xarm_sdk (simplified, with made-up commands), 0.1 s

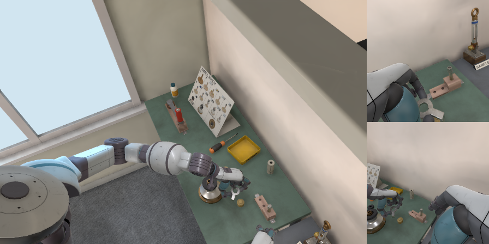R 595 -194 316, -12 46 -88, 97 26 0, 119, tips 21 -14 152, 30 130 154, 6 130 155. L 702 79 106, -1 -25 -97, -100 7 -1, 19, tips 24 -30 133, 25 -85 135, 9 -54 80. Camera 399 -511 1438, 15 62 -77, 90 -40 -15
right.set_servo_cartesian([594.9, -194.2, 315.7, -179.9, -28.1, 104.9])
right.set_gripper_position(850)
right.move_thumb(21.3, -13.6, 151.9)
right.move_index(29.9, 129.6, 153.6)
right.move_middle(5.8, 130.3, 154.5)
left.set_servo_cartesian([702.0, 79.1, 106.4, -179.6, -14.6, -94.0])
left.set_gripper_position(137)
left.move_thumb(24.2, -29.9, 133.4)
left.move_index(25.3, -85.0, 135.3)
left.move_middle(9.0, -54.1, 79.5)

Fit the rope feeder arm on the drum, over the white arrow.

right.set_servo_cartesian([594.8, -194.1, 316.3, -179.9, -28.1, 104.9])
right.move_thumb(21.2, -13.5, 151.9)
left.set_servo_cartesian([691.7, 98.2, 134.2, -180.0, -15.0, -103.3])
left.set_gripper_position(31)
left.move_thumb(24.4, -34.1, 131.9)
left.move_index(26.0, -79.7, 133.5)
left.move_middle(9.0, -56.1, 78.8)
